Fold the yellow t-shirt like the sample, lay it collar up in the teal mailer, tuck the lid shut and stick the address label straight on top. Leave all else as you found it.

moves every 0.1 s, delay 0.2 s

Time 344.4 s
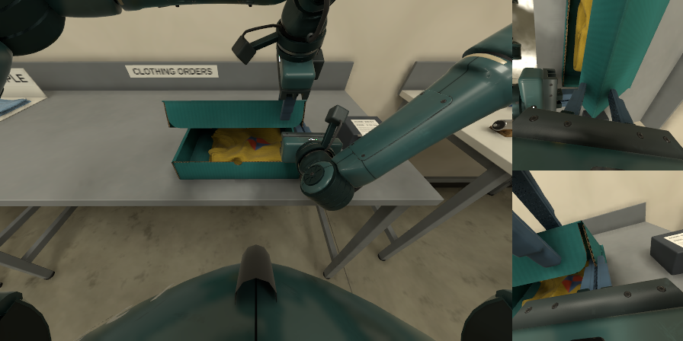C545 R527562350501513599600503498003e577501298 L515550345500592538499462592041e443500301 E500545

R499500499500500500509
hold
hold
hold
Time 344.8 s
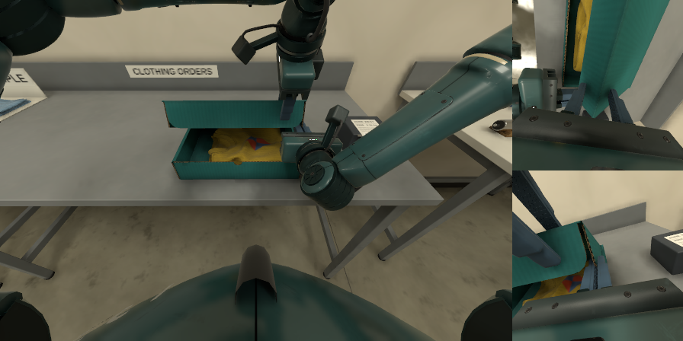C545 R527562350501513599600504498003e577501298 L515550345500592538499462592041e443500301 E500545

R500500499500499500510
R500500499500499500507
R500501500500500500500
R500501500
hold
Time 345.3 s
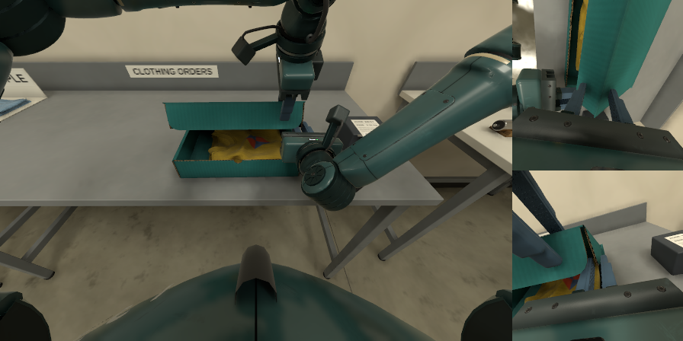C545 R527562350500512599600504499010e577501298 L514550345500592538499462592041e443501301 E500545

hold
hold
R500501500500500500503
hold
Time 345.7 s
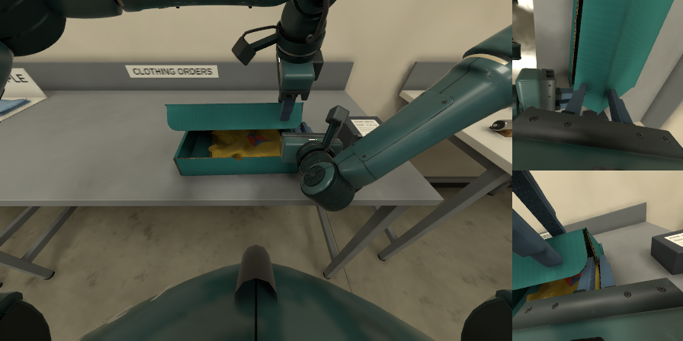C545 R527562349501512599600504499010e577501298 L514550345499592538499462592040e443501301 E500545

L500500500
R500502498
R501504494e495499501
R501507490e492500503
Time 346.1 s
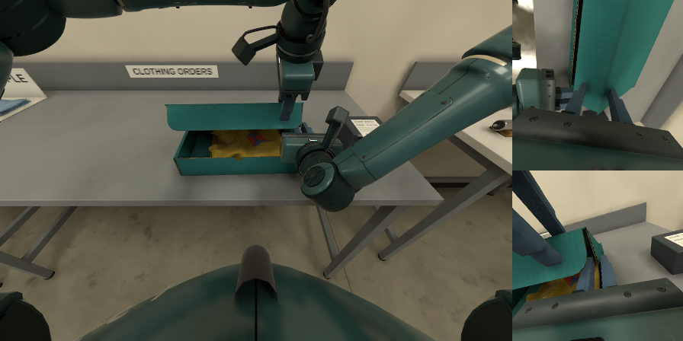C545 R527562349501512599600504499013e577501298 L514550345499592538499462592040e443501301 E500545

R501509488499501500500e492503504
R502510489499502500500e494507506
R503509492498503500497e495506505
R509507496498504500500e500503502
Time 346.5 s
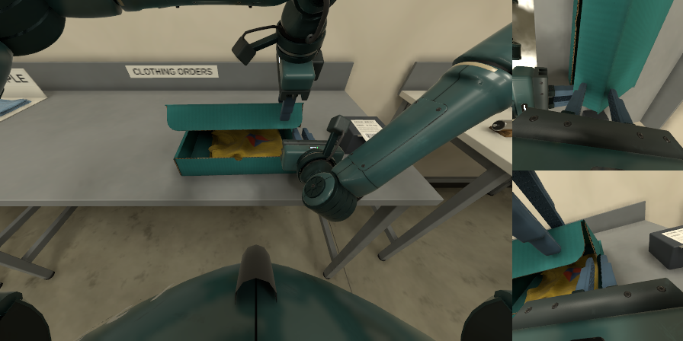C545 R527565345501513599600504498013e574502300 L515550345499592538499462592040e443501301 E500545

R515505499498506500500
R522503500498507500500
R525502501498507500497
R526500503496506500500
